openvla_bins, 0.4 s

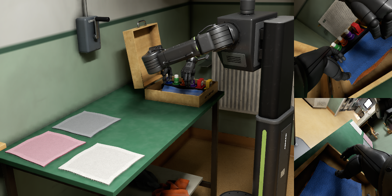R 235 -79 2023, 5 94 34, -49 32 -81, 39, tips 12 13 104, 20 65 105, 5 66 105, -8 34 55, -18 33 50. L 111 -98 2090, 1 95 30, -49 27 -83, 39, tips 12 -13 105, 20 -65 105, 6 -65 105, -8 -34 55, -18 -33 50. Base. Camera 1532, -4 -94 -33

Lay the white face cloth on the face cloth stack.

104 147 71 127 128 129 159 128 124 128 128 132 128 128 131 128 128 128 128 128 128 128 104 147 71 133 129 124 159 128 132 128 128 124 128 128 124 128 128 128 128 128 128 128 128 128 128
